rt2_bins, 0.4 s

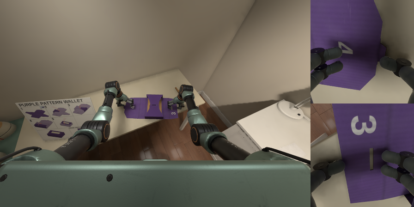R 571 -159 10, 1 19 -98, 3 98 19, 51, tips 0 -33 133, 12 35 135, -12 35 135. L 582 234 29, -1 -18 -98, 3 98 -18, 52, tips 0 34 134, 12 -36 135, -12 -36 135. Base. Head 0 57. Camera 125 0 765, 54 0 -84, 0 -100 0

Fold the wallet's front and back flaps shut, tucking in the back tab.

0 128 128 128 128 128 128 146 128 126 128 128 128 128 128 128 128 128 137 116 128 128 128 144 128 129 128 128 128 128 128 128 128 128 128 128 128 128
